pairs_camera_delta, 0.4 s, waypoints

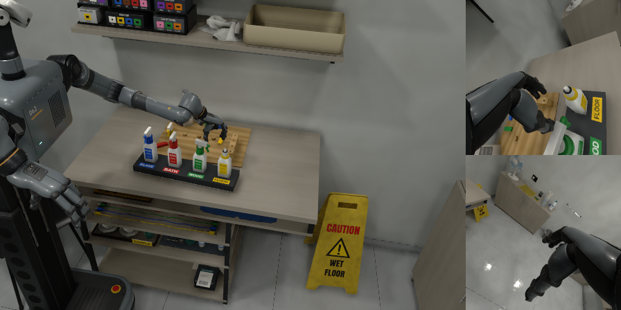R -391 121 906, -4 79 61, 99 13 -11, 96, tips 17 -13 122, 29 106 123, 6 107 125, -18 107 121. L -81 -74 1766, -4 79 61, -87 27 -40, 60, tips 15 -10 124, 27 -86 125, 6 -86 124, -13 -40 66. Base. Camera 2051, 4 -79 -61

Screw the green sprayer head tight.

R: position x=-1 y=+0 z=+0 | L: position x=-6 y=-1 z=-22 rotation rx=+0.2 ry=+0.3 rz=+0.0 grip=+2 thumb thumb_x=+1 thumb_y=+2 thumb_z=-1 index index_x=+0 index_y=+0 index_z=+0 middle middle_x=+0 middle_y=+0 middle_z=+0 ring ring_x=+0 ring_y=+0 ring_z=+0 | base forward=+0 left=+0 turn_left=+0.0
